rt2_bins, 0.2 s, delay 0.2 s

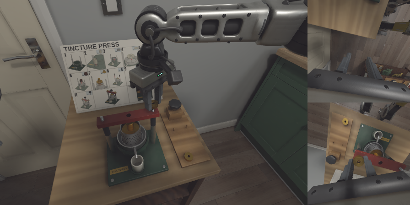R 430 -103 1020, 0 -1 -100, -50 86 -1, 29. L 370 284 1017, 0 0 -100, -100 0 0, 44. Base. Camera 120 -21 1317, 71 -19 -68, -26 -97 0

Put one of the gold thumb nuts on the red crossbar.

0 128 128 125 128 128 128 206 128 128 128 128 128 128 153 128 128 128
